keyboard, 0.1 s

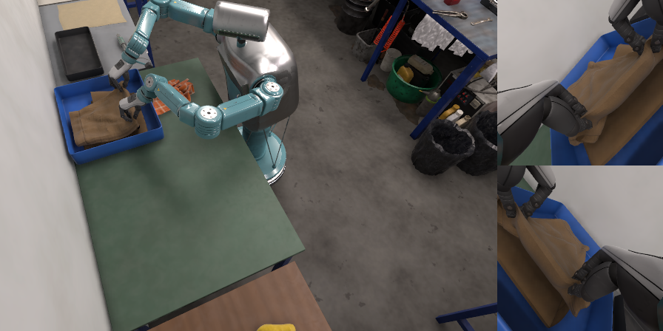R -487 1074 1060, -12 99 -6, -78 -14 -61, 2, tips 16 31 125, 22 48 125, 2 47 125. L -411 1074 895, -13 99 -6, 95 15 26, 3, tips 16 -32 125, 21 -49 125, 4 -49 126. Base. Camera 1977, 7 84 53, 100 -8 0

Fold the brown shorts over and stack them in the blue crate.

R> d5 f6 w2 i1 l1 x2 L> d4 f6 w2 i1 l1 x3
